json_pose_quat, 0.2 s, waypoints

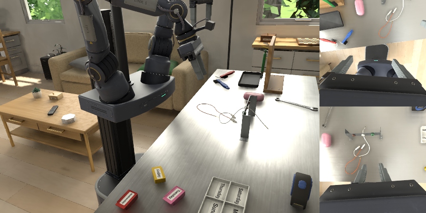R 494 -120 207, 34 13 -93, 29 -96 -3, 33. L 361 107 345, 0 0 -100, 0 -100 0, 110. Camera 908 -856 487, -58 69 -43, 78 62 -6
{"right": {"position": [0.494, -0.120, 0.207], "rotation": [0.043, -0.973, -0.139, -0.181], "gripper": 0.033}, "left": {"position": [0.361, 0.107, 0.345], "rotation": [0.000, -1.000, 0.000, 0.001], "gripper": 0.110}}

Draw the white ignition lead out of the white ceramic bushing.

{"right": {"position": [0.521, -0.100, 0.167], "rotation": [0.059, -0.953, -0.180, -0.235]}}
